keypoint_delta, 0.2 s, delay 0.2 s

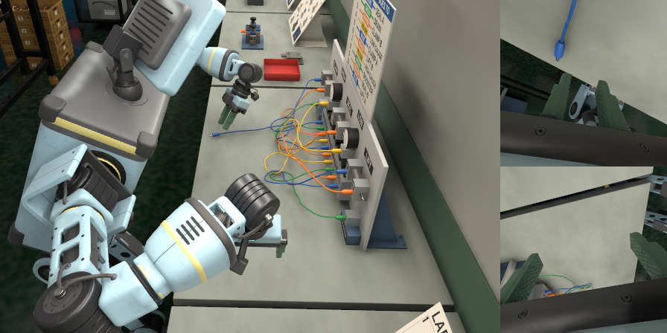R 14 672 602, 0 94 33, -100 0 1, 110. L -77 838 1363, -45 86 -24, 45 -1 -89, 32. Base. Camera 912, 1 60 80, 100 -2 0

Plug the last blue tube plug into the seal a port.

R500500500 L487514524482500517499499523
